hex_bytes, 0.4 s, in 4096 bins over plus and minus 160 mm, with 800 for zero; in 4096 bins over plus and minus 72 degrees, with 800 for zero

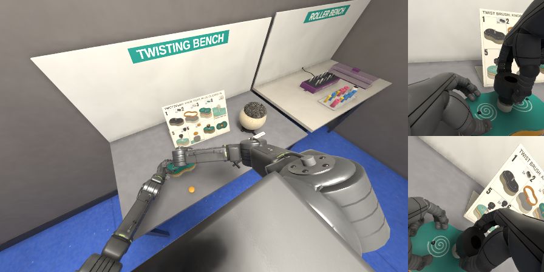R -133 683 374, 0 100 0, -23 0 97, 45, tips 14 9 104, 20 67 105, 5 67 106, -8 36 47, -18 35 43. L -179 723 345, 55 70 45, 54 10 -83, 41, tips 14 -12 104, 20 -67 105, 5 -66 105, -8 -34 56, -17 -33 50. Base. Head -31 52. Camera 790, 0 79 62, 100 0 0

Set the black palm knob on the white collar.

80280B800800800800A058008008008008008008008008008008008008008008008027FE8048008008007617F27FF7FE800800800800800800800800800800800800800800800800800
